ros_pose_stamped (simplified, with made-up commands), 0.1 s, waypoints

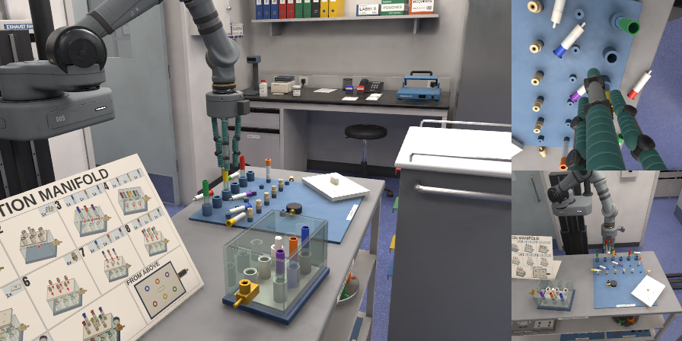R 407 303 137, 0 0 -100, -61 -79 0, 32. Base. Camera 965 -757 509, -39 87 -31, 92 40 -3
pose: {position: {x: 0.4073, y: 0.3028, z: 0.1374}, orientation: {x: 0.947, y: -0.322, z: 0.001, w: 0.001}}
gripper: {position: 0.0319}
base: {forward: 0.0000, left: 0.0000, turn_left: 0.000}

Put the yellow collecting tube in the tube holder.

pose: {position: {x: 0.3755, y: 0.3437, z: 0.1349}, orientation: {x: 0.946, y: -0.325, z: 0.000, w: 0.000}}
base: {forward: 0.0000, left: 0.0004, turn_left: 0.000}
